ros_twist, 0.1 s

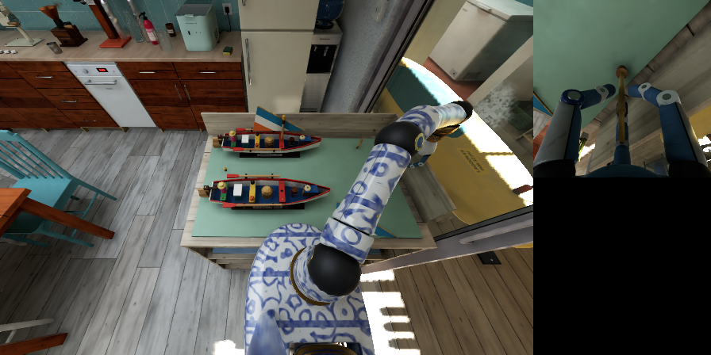R 487 -446 984, 1 0 -100, 17 -99 0, 21, tips 0 -20 146, 16 9 145, -15 9 145. Base. Head 0 57. Camera 10 151 1595, 55 0 -84, 0 -100 0

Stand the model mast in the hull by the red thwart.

twist: {linear: {x: 0.001, y: -0.001, z: -0.060}, angular: {x: 0.00, y: 0.00, z: 0.00}}
gripper: {position: 0.027}
thumb: {thumb_x: 0.000, thumb_y: 0.000, thumb_z: 0.000}
index: {index_x: 0.000, index_y: 0.000, index_z: 0.000}
middle: {middle_x: 0.000, middle_y: 0.000, middle_z: 0.000}
cmd_vel: {linear: {x: 0.000, y: 0.000}, angular: {z: 0.00}}
head: {pan: 0.00, tilt: 0.00}
